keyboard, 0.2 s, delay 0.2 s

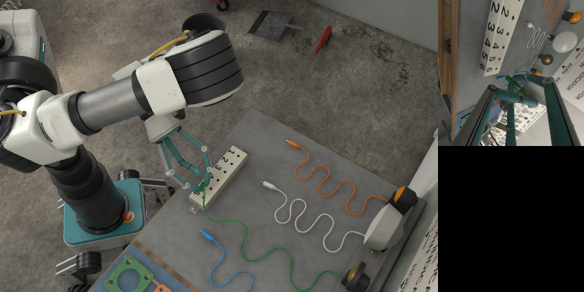R -81 847 432, 52 58 -62, 37 -81 -45, 38, tips 0 53 154, 10 4 196, -10 5 196. Base. Camera 935, -4 84 54, 100 5 0

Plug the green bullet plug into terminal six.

> x15
